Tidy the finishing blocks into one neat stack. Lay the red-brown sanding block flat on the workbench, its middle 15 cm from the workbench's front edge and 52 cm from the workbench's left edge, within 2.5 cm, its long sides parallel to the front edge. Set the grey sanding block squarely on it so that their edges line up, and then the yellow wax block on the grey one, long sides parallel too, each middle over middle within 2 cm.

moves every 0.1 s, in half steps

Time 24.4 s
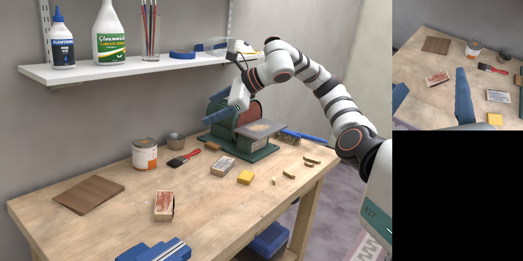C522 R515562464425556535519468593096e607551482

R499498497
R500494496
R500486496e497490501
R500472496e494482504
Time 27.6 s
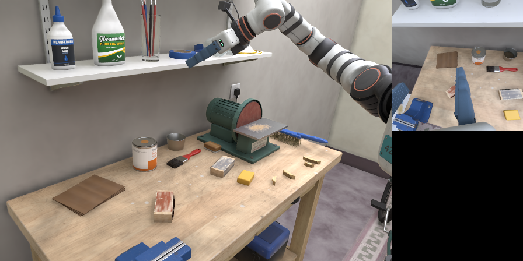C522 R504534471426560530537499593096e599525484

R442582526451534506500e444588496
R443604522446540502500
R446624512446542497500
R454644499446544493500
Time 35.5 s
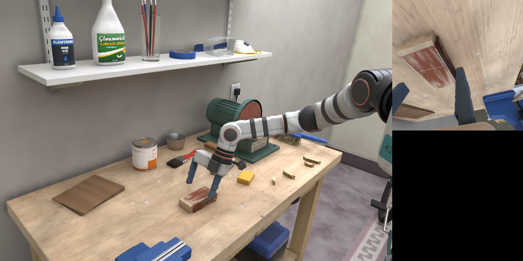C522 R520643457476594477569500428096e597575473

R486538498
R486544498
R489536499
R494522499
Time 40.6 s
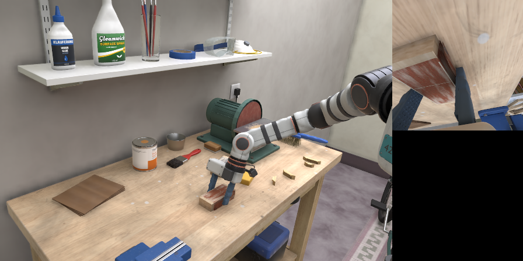C522 R533652463477594475573500432059e605572476

hold
hold
hold
hold
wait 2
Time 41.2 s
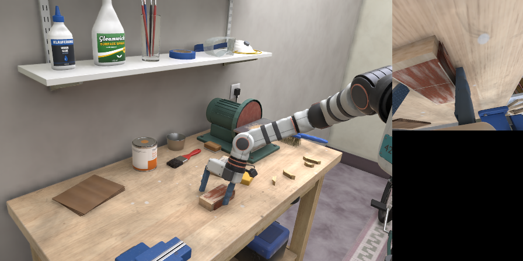C522 R533652463477594475573500432096e605572476

R503496495
R506490492
R505478494
R504464502503500499500
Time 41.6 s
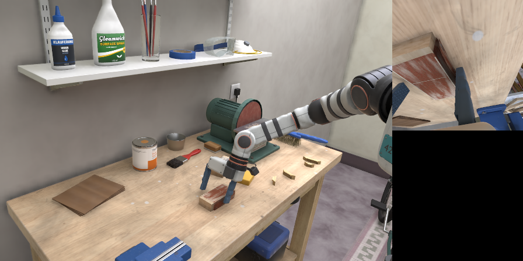C522 R534649462477594476573500431096e605569478

R502450521507496494500
R500442542514494489500
R500452562521490483500
R502470576526488481500
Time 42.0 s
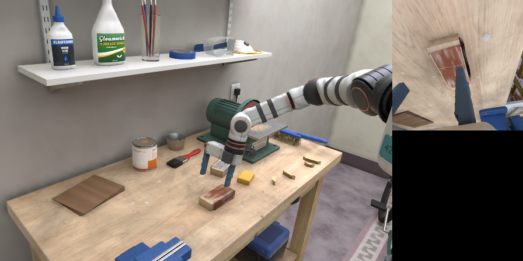C522 R534638473487598487577502436096e600555483

R507482585526488481500
R515490586527488479500
R524496586529488480500
R529498586531488481500
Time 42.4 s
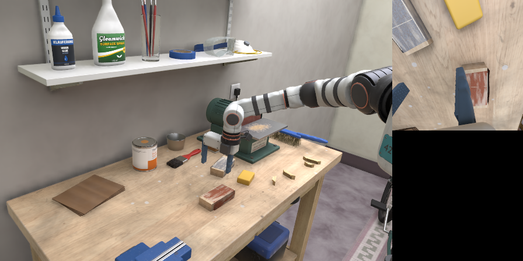C522 R537636493501600506582503443096e598556482

R534502584530488479500
R535506582530488479500
R532512579526488481500
R529516571523490484500
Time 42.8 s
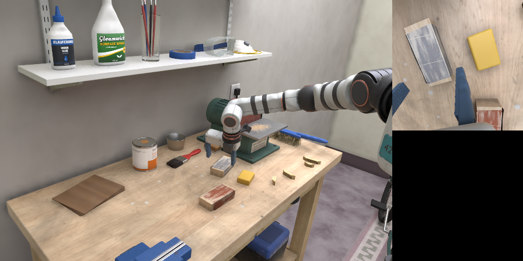C522 R544638511514595526587500451096e596560481

R520516553516492490500
R511516534509496495500
R505510513
hold
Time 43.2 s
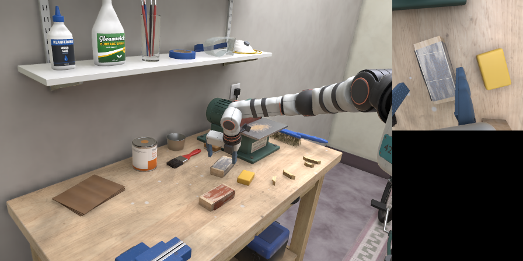C522 R546640518517593532588500453096e594563479

hold
hold
hold
R501514503
R498528508
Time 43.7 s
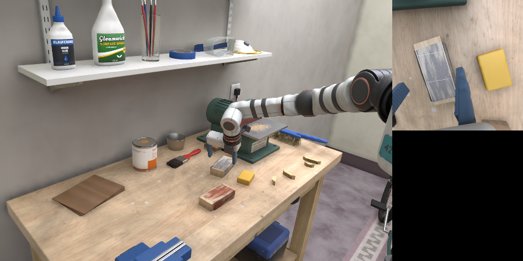C522 R546642518517593532588500453096e594564478

R497538512
R497542512
R498536508
R499524506
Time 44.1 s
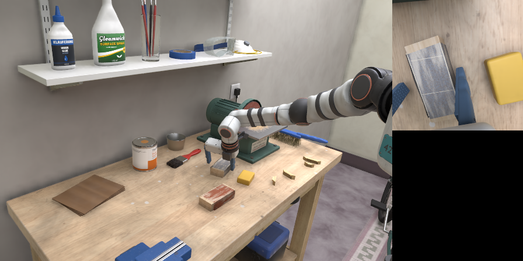C522 R545650521517593531588499453096e588570474

R499510502
hold
hold
hold
hold
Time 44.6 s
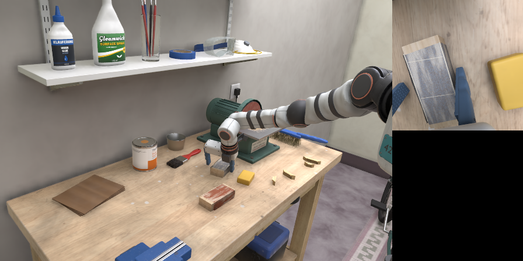C522 R545652521517593532588500453096e587571473

hold
R503496497
hold
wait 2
R502498496500500500460
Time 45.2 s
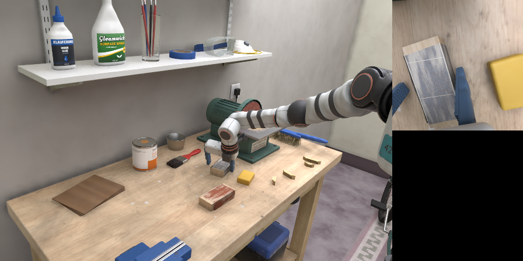C522 R545652521517593532588500453096e587570473

R502498496500500500460
R502498496500500500460
R502498496500500500473
hold
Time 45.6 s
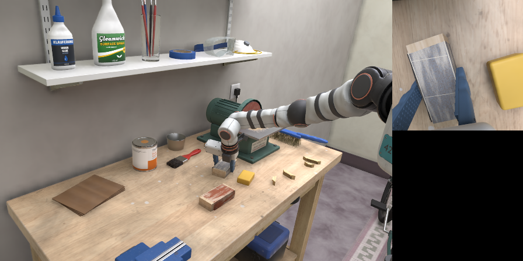C522 R545652521517593532588500453059e587571473

hold
R501498498503500499493
hold
R502500496500500500504
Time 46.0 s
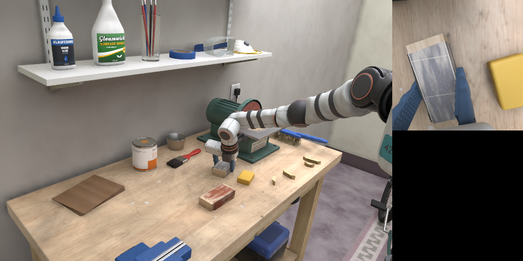C522 R545652521517593532588500453059e587571473

hold
hold
hold
hold
hold
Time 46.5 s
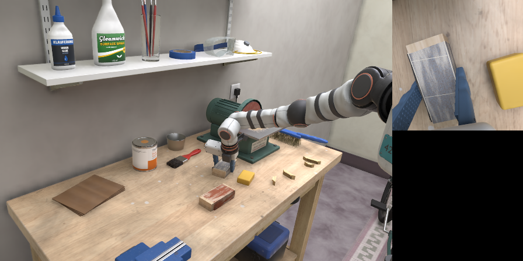C522 R545652521517593531588500453059e587571473

R503482499
R501464498502498501500
R494452493502486501500
R488450488500474500500
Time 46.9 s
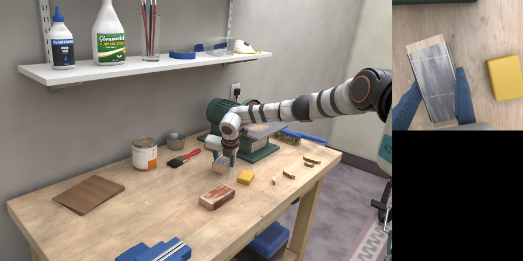C522 R544645521514593534592501460059e591567476

R485460484498466499500
R483472485500464500500
R482480487500464500500
R483482485500462500500
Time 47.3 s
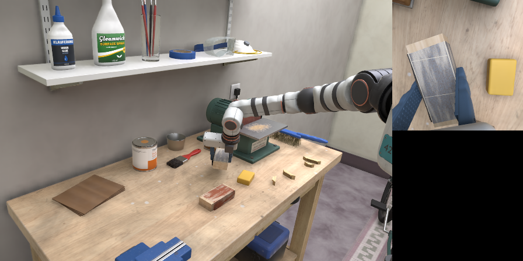C522 R540639518505593536599500487059e595562480

R483482485500462500500
R481484484499464502500
R481484484499464502500
R482486483500462500500
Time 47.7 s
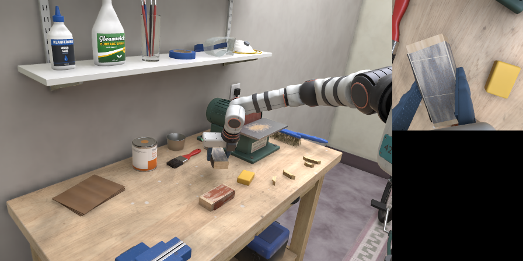C522 R536636515494593536599500516059e597556483

R480488482500464500500
R480488482500464500500
R480486482500462500500
R480488482500462500500
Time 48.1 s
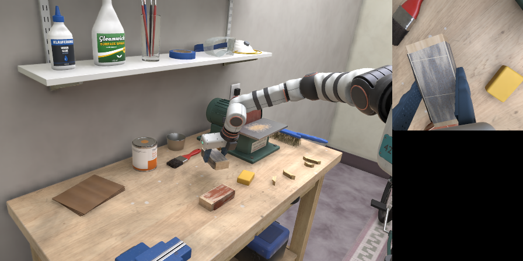C522 R531634511484593533590500543059e597551484

R482488483500464500500
R480488482499464502500
R481490480499464502500
R481490478500464500500
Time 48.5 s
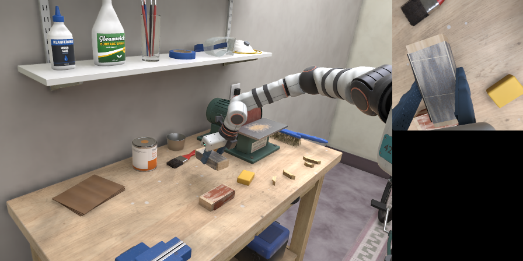C522 R526632508475593527574500567059e596546484

R481490478500462500500
R484490477500462500500
R486490478500464500500
R485492475500464500500
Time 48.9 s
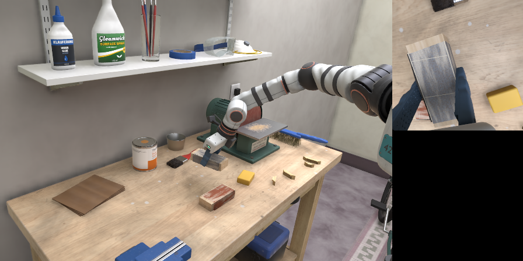C522 R522630503469593519552500585059e595543485

R485492475499464502500
R488492474499462502500
R490494473500462500500
R492494470500462500500
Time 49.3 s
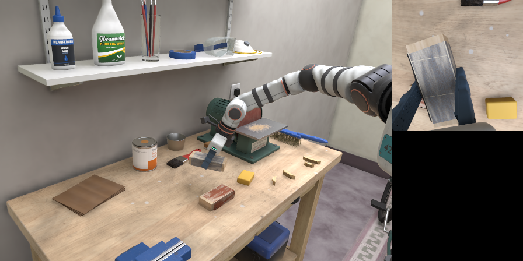C522 R519629498465593509526500597059e595544485

R495496469500464500500
R498498471500464500500
R501502470498462499500
R505504469500462500500
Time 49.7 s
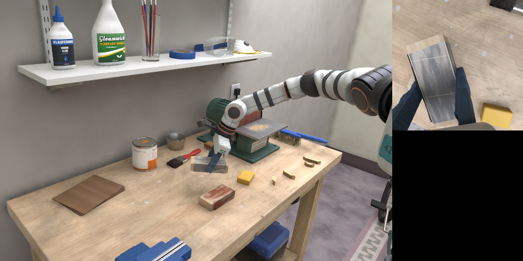C522 R518630492464593499497501600059e597548484

R509506471500464500500
R511506472500464500500
R513506473500462500500
R514508474500462500500
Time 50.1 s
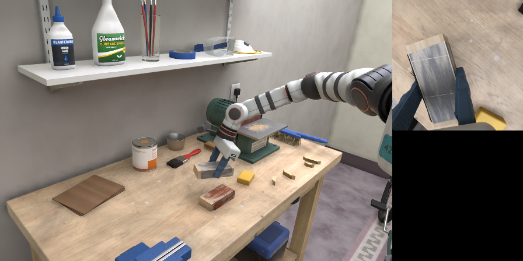C522 R521631486465593489469500595059e598550484

R512508475500464500500
R510508474500464500500
R511508472500462500500
R509510471500464500500
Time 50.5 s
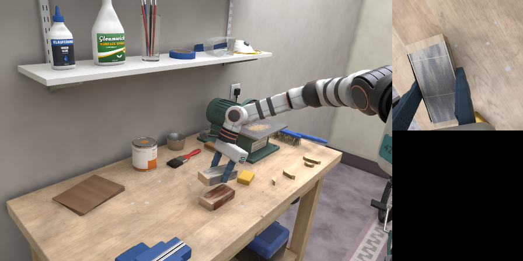C522 R523634481470593479443500582059e600556483

R505512469501466498500
R502512468501468498500
R496514470500478500500
R494514475500488500500
